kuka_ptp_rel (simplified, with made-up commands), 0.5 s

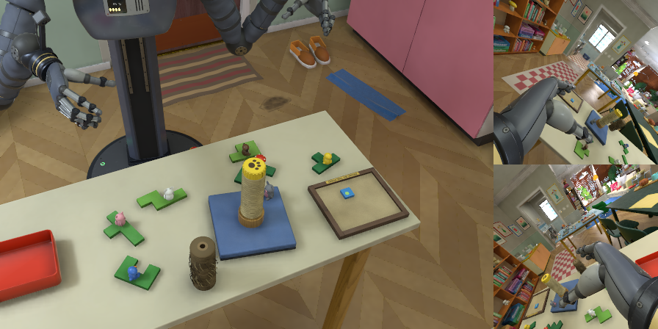R joints 34 29 -19 124 -141 61 -93, 565 -79 331, 31 90 -30, 95 -30 9, 96, tips 15 -12 123, 21 106 124, 4 106 125, -13 107 122, -28 104 102. L joints -10 19 86 136 85 -88 57, 300 470 303, 78 -58 -26, -59 -80 0, 96, tips 15 12 123, 21 -106 124, 4 -106 125, -13 -107 122, -28 -104 102. Torso joints 653. Base. Camera 1446 -5 1022, -66 19 -73, 24 97 4

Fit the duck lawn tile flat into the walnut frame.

R: PTP_REL {A1 -0.14, A2 0.15, A3 0.17, A4 0.13, A5 0.16, A6 -0.07, A7 -0.02}
L: PTP_REL {A1 -0.03, A2 -0.04, A3 0.14, A4 0.22, A5 0.11, A6 -0.05, A7 0.11}
SET_base({forward -4.1, left 0.1, turn_left -2.63})
